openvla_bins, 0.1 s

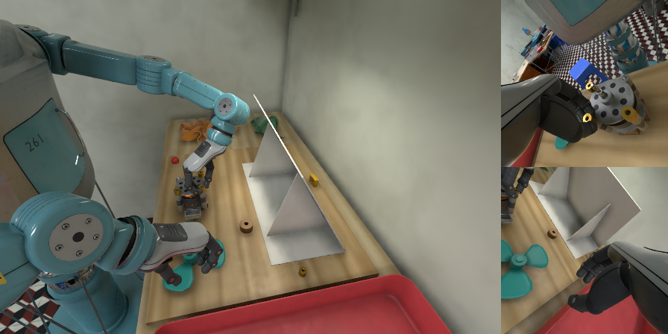R -101 173 404, 0 80 60, 82 -34 46, 32, tips 15 23 124, 24 70 125, 6 70 126. L -133 53 658, 0 80 59, 75 -39 54, 9, tips 15 -34 124, 24 -57 125, 6 -59 124. Base. Camera 547, 1 -80 -60

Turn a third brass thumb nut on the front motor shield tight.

128 128 128 128 128 128 84 128 128 128 128 128 128 128 128 128 128 128 128 128 128 128 0 129 131 129 128 127 129 128 127 129 128 128 128
